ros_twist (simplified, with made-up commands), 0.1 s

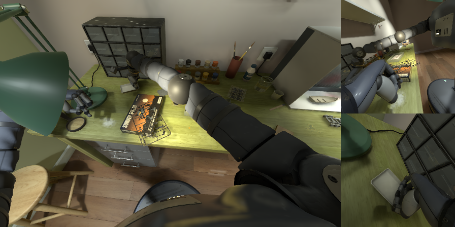R 741 44 10, -9 -4 -100, 94 34 -10, 10, tips 17 29 107, 18 63 108, 6 44 65, -10 43 57, -22 41 52. L 479 219 110, -41 -42 -81, -6 90 -43, 0, tips 21 -44 80, 17 -47 124, 6 -43 74, -10 -40 66, -22 -39 60. Camera 123 -20 466, 60 -17 -78, -27 -96 0

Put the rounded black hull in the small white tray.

right_twist: {linear: {x: 0.002, y: 0.002, z: -0.016}, angular: {x: 0.00, y: 0.00, z: 0.00}}
right_gripper: {position: 0.000}
right_thumb: {thumb_x: 0.000, thumb_y: 0.000, thumb_z: 0.000}
right_index: {index_x: 0.000, index_y: 0.000, index_z: 0.000}
right_middle: {middle_x: 0.000, middle_y: 0.000, middle_z: 0.000}
right_ring: {ring_x: 0.000, ring_y: 0.000, ring_z: 0.000}
right_little: {little_x: 0.000, little_y: 0.000, little_z: 0.000}
left_twist: {linear: {x: 0.000, y: 0.000, z: 0.000}, angular: {x: 0.00, y: 0.00, z: 0.00}}
left_gripper: {position: 0.000}
left_thumb: {thumb_x: 0.000, thumb_y: 0.000, thumb_z: 0.000}
left_index: {index_x: 0.000, index_y: 0.000, index_z: 0.000}
left_middle: {middle_x: 0.000, middle_y: 0.000, middle_z: 0.000}
left_ring: {ring_x: 0.000, ring_y: 0.000, ring_z: 0.000}
left_little: {little_x: 0.000, little_y: 0.000, little_z: 0.000}
